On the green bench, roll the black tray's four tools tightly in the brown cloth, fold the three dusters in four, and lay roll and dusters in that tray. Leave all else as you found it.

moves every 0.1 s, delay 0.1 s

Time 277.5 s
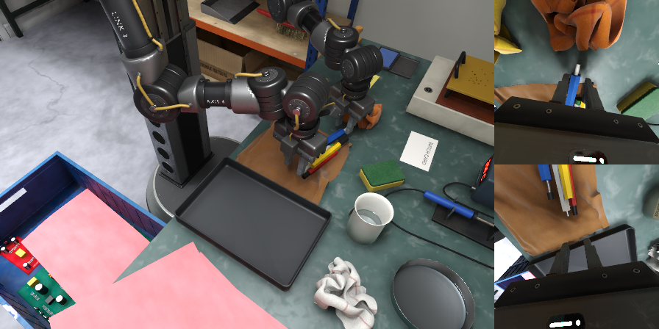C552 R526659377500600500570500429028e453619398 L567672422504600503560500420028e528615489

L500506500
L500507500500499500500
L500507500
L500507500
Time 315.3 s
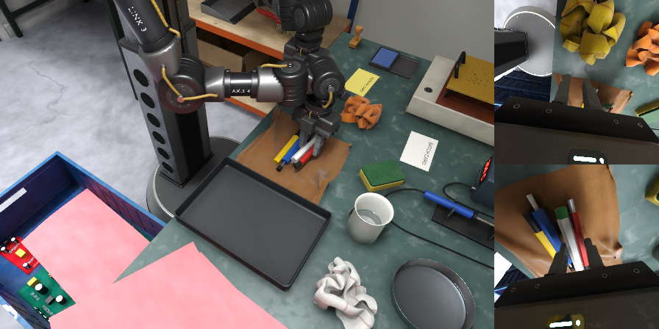C552 R539671402497599489575495434032e463617403 L538658449500600500582500442023e516621521

R489501507499497499500
R489500507499498499500
R489500508499497498500
R489502507498497498500
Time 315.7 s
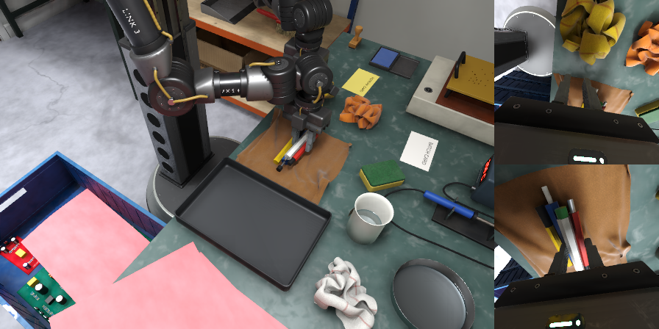C552 R534671405500599487578491438032e456619402 L538658449500600500581500442023e516621521

R491502507499497499500
R493501505499497499500
R495501503499498499500
R497502502499499499500
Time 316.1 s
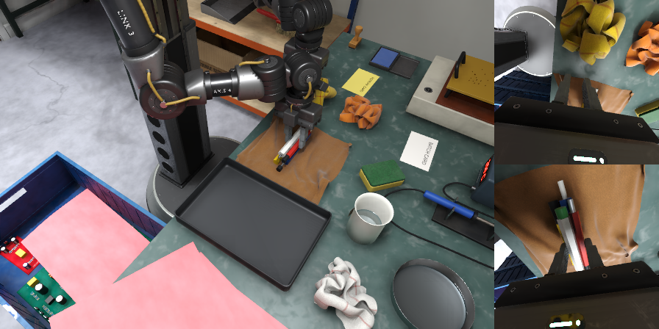C552 R530672408503599485581488442032e452619400 L538658449500600500582500442023e516621521

hold
R500502500
R500502500
R500502500
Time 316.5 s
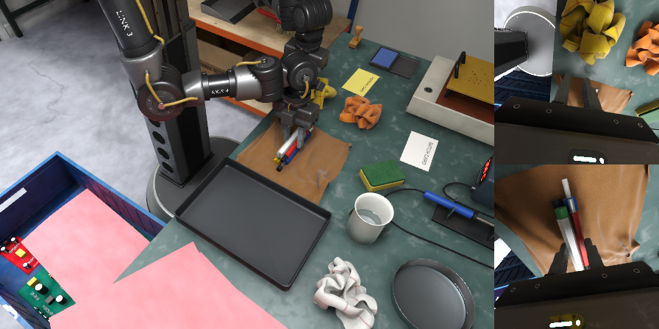C552 R530673408504599484581488442032e452619400 L538658449500600500582500442023e516621521

R500502500
R500502500
R500502500
hold
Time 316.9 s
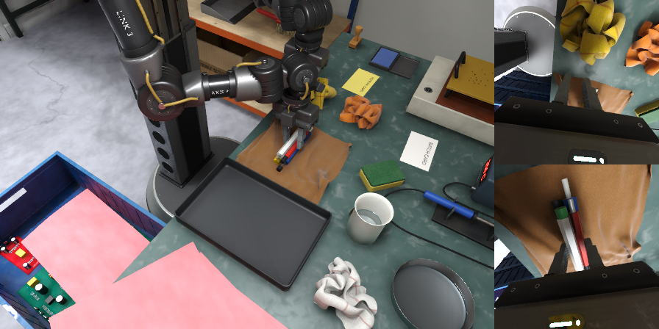C552 R530674408504599484581488442031e452619399 L538658449500600500581500442023e516621521

hold
hold
hold
hold
R499501500
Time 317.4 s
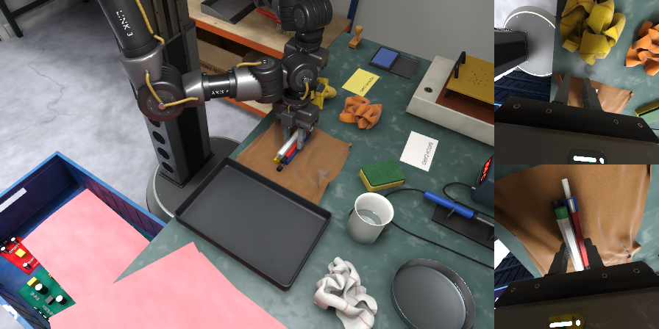C552 R530674408504599484581487443031e452619399 L538658449500600500581500442023e516621521

R499500500500500500510
R499501500500500500505
R500501500
hold
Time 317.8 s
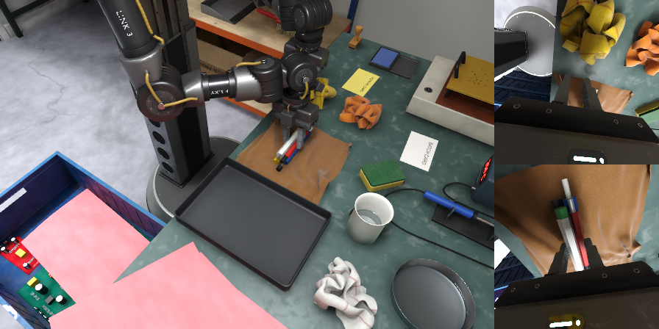C552 R530674408504599484581487443039e452619399 L538658449500600500581500442023e516621521

hold
hold
hold
hold
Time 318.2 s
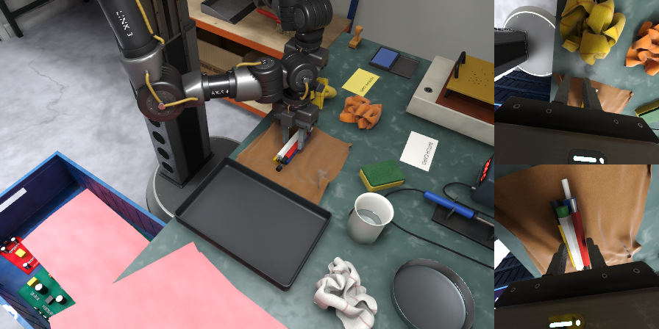C552 R530674408504599484581487443037e452619399 L538658449500600500582500442023e516621521

hold
hold
hold
R500500500500500500504
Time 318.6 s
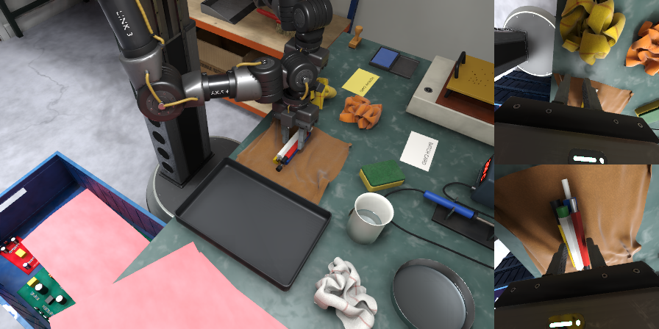C552 R530674408504599484581487443037e452619399 L538658449500600500582500442023e516621521

hold
R500499500500500500507
hold
R500498500
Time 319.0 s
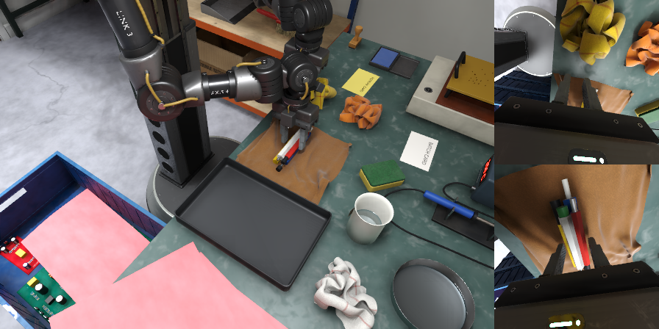C552 R530673408504599484581487442044e452619399 L538658449500600500581500442023e516621521

R499495500500500501500
R499492500
R499492500501500501500
R499492500
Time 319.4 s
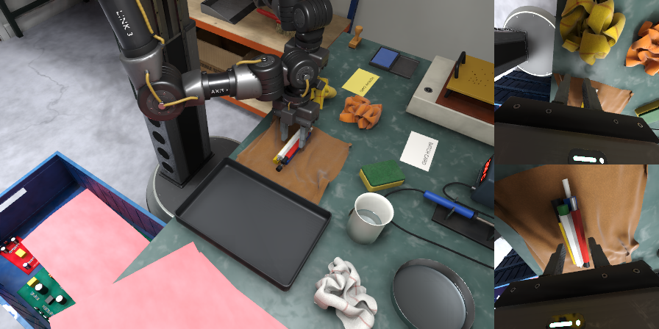C552 R530671408503599485581489442044e452619400 L538658449500600500581500442023e516621521

R498492500
R496492498501500501496
R491492495502500501500
R485491493503499501500
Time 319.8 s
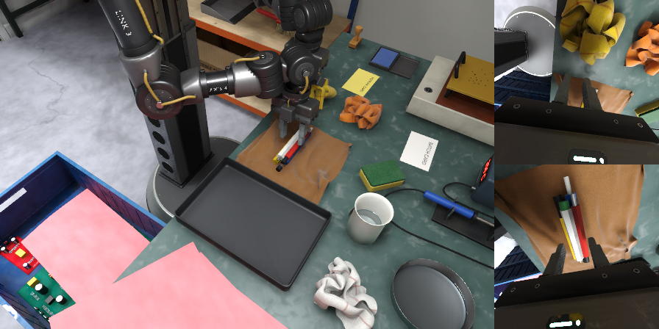C552 R528668407502599486581490442041e451620401 L538658449500600500581500442023e516621521

R479492490503499501496
R475494488503500501500e475503502 L498501499
R473498489503500501500 L494505496
R472501490503500501497 L491507494500500500503
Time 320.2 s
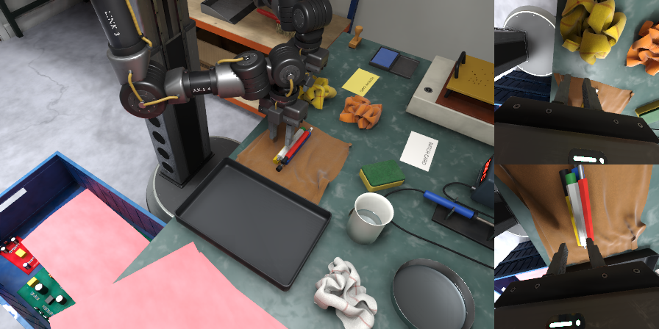C552 R517665403501600492582494443036e440621404 L537659448500600500582500442023e516621521

R473501491503500501500 L490507494
R475501492503500501497 L491507494
R479502494504500502500 L492508495
R483502495 L493508495
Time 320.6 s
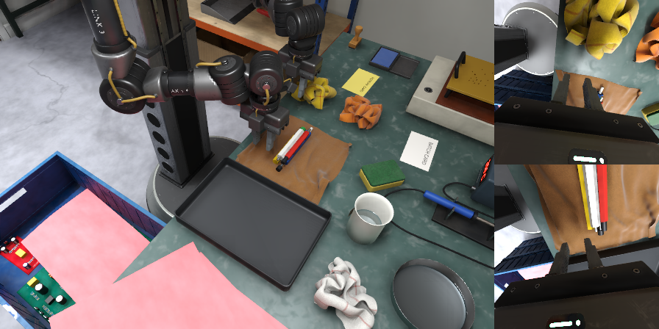C552 R507665400500600497582499442030e430621409 L533662446500600500582500442026e515621520

R486502496501500501500 L494508495
R487503496501500500500 L495508496
R488504497 L495507496
R489505497500500499497 L495507497
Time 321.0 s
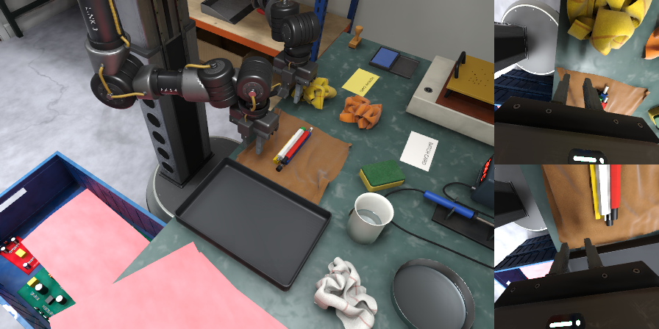C552 R501666398499600499582500442030e425621412 L530666444500600500582500442026e514621519

R490505498 L496508497
R492506498 L496508497
R495506499501500500500 L497507497
R497505500 L498506498
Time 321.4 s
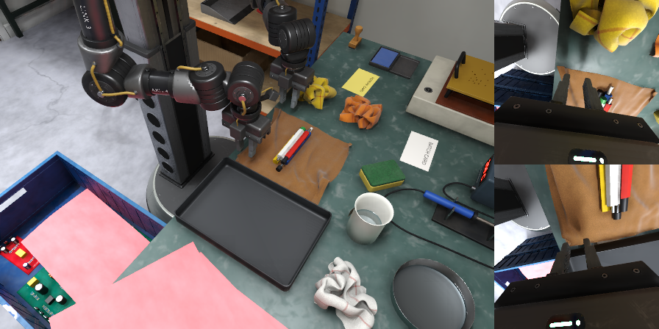C552 R498669397500600499582500443027e422621413 L529669443500600500582500442026e513621518

L499503499
hold
hold
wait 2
R496505501 L496505503
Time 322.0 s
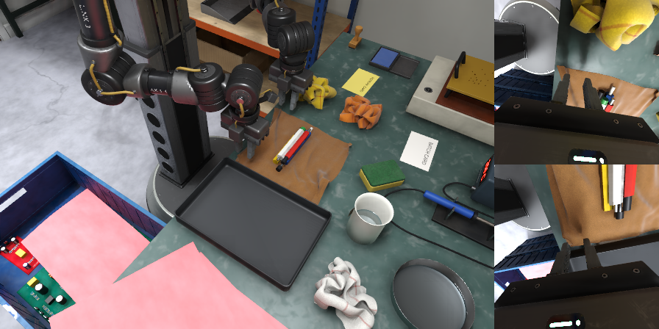C552 R497670397500600500582500442027e421621414 L528670442500600500582500442026e513621518

R491510503500500500497 L491510505
R489511503 L490511505
R491510503 L491510504
R494509502 L494509504
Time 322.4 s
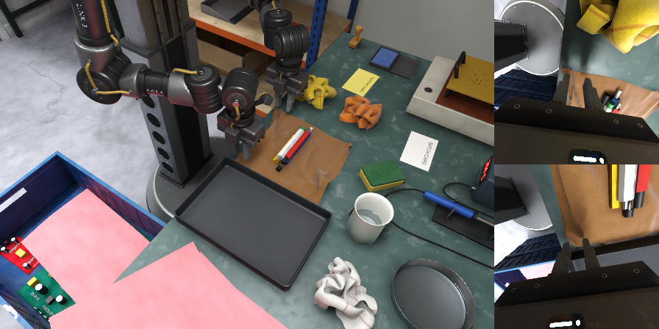C552 R494673398500600500582500443024e417620414 L525674444500600500582500442026e511621521

R496509502 L496509503
R499508501 L498508501
R500507500 L499506500
R500505499 L500505500
